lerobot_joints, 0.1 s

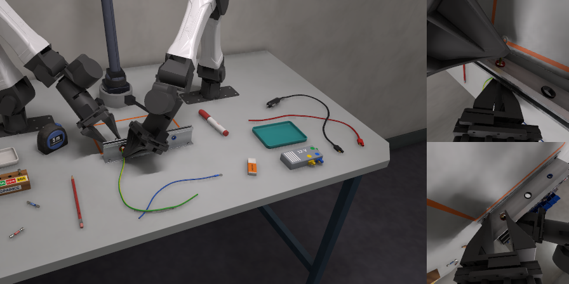R joints 50 -27 162 -3 104 57, 246 -84 827, 64 40 -65, 2 84 54, 28. L joints 46 21 111 16 72 53, 301 -71 826, 13 -57 -81, 1 82 -58, 2. Camera 1165 -366 1533, -69 44 -58, 47 88 11
{"right_j1.pos": 50.1, "right_j2.pos": -26.8, "right_j3.pos": 161.5, "right_j4.pos": -2.5, "right_j5.pos": 103.5, "right_j6.pos": 57.1, "right_grip.pos": 38, "left_j1.pos": 45.8, "left_j2.pos": 21.3, "left_j3.pos": 110.6, "left_j4.pos": 16.3, "left_j5.pos": 72.0, "left_j6.pos": 52.8, "left_grip.pos": 3}

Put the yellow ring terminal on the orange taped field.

{"right_j1.pos": 49.1, "right_j2.pos": -25.9, "right_j3.pos": 160.8, "right_j4.pos": -3.4, "right_j5.pos": 102.7, "right_j6.pos": 56.2, "right_grip.pos": 38, "left_j1.pos": 45.8, "left_j2.pos": 21.3, "left_j3.pos": 110.6, "left_j4.pos": 16.3, "left_j5.pos": 72.0, "left_j6.pos": 52.8, "left_grip.pos": 0}
